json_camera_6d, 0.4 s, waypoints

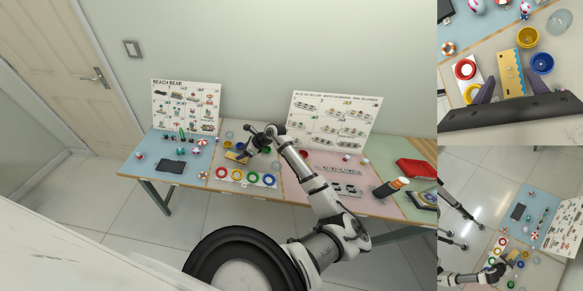R 112 37 748, -50 41 76, 41 -66 63, 66. Base. Head 19 47. Camera 1424, 0 -68 -73
{"arm": {"position": [0.112, 0.037, 0.748], "rotation": [-0.760, -0.630, -0.163, 0.414, -0.661, 0.625], "gripper": 0.066}, "base": [0.000, 0.000, 0.000], "head": [0.329, 0.819]}

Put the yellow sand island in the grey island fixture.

{"arm": {"position": [0.097, 0.055, 0.779], "rotation": [-0.760, -0.630, -0.163, 0.415, -0.662, 0.625], "gripper": 0.066}, "base": [0.000, 0.000, 0.000], "head": [0.330, 0.819]}
